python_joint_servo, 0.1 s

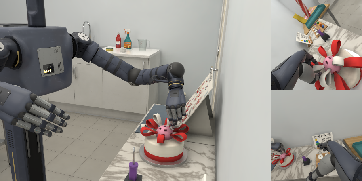R joints 50 97 -48 111 130 -39 21, 480 -342 320, 7 76 -64, 100 -9 0, 96, tips 15 -12 123, 21 106 124, 4 106 125, -13 107 122, -28 104 102. L joints 53 29 -40 80 73 -76 -51, 628 142 142, 20 1 -98, -21 98 -3, 12, tips 15 -28 124, 15 -67 126, 6 -44 73, -10 -41 65, -22 -39 59. Torso joints 703. Base. Camera 928 -715 545, -47 84 -29, 87 49 2
right.servo_j([0.866, 1.701, -0.835, 1.939, 2.272, -0.678, 0.374])
right.gripper.move(0.096)
right.move_thumb(0.015, -0.012, 0.123)
right.move_index(0.021, 0.106, 0.124)
right.move_middle(0.004, 0.106, 0.125)
right.move_ring(-0.013, 0.107, 0.122)
right.move_little(-0.028, 0.104, 0.102)
left.servo_j([0.933, 0.514, -0.692, 1.396, 1.283, -1.322, -0.898])
left.gripper.move(0.012)
left.move_thumb(0.015, -0.028, 0.124)
left.move_index(0.015, -0.067, 0.126)
left.move_middle(0.006, -0.044, 0.073)
left.move_ring(-0.010, -0.041, 0.065)
left.move_little(-0.022, -0.039, 0.059)
torso.move(0.703)
base.move(0.000, 0.000, 0.000)

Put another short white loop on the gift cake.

right.servo_j([0.866, 1.702, -0.836, 1.939, 2.274, -0.678, 0.372])
left.servo_j([0.967, 0.519, -0.685, 1.419, 1.290, -1.361, -0.859])
left.move_index(0.015, -0.066, 0.126)
left.move_middle(0.006, -0.044, 0.074)
left.move_ring(-0.010, -0.040, 0.066)
left.move_little(-0.021, -0.039, 0.060)
